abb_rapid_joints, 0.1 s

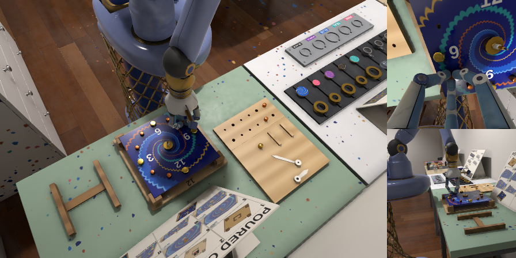R joints -29 41 -51 136 67 34 56, 361 -87 53, 0 0 -100, -68 -74 -1, 5, tips 0 -10 145, 9 5 144, -10 5 144. Torso joints 586. Base. Camera 721 -294 715, -41 29 -86, 55 83 1
MoveAbsJ [-29.0,41.2,-51.0,136.1,66.9,34.1,55.9], vmax, fine, tool0;
g_MoveTo 5.3;
Set_thumb [0.0,-10.3,145.0];
Set_index [9.1,5.0,144.3];
Set_middle [-9.8,5.4,144.5];
Set_torso [586.1];
Set_base [0.0,0.0,0.0];

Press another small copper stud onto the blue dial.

MoveAbsJ [-28.4,42.1,-50.2,136.0,68.4,34.0,54.7], vmax, fine, tool0;
g_MoveTo 15.1;
Set_thumb [0.0,8.7,134.0];
Set_index [-13.9,-8.0,127.3];
Set_middle [14.2,-8.6,127.5];
